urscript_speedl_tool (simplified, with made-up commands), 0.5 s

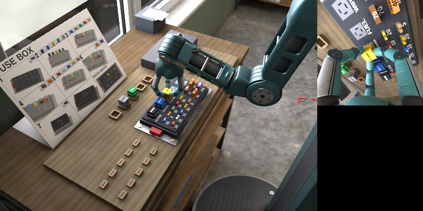R 25 676 739, -4 100 3, -1 3 -100, 24, tips 0 -23 151, 15 8 150, -19 11 151. Base. Camera 756, -1 71 70, 100 1 0

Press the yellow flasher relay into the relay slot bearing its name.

speedl(in_tool([0.000, 0.000, 0.021, -0.01, 0.00, 0.00]), a=5)
rq_move(240)
set_thumb([0.000, 0.013, -0.008])
set_index([-0.016, -0.009, -0.014])
set_middle([0.013, -0.008, -0.012])
set_base([0.000, 0.000, 0.000])
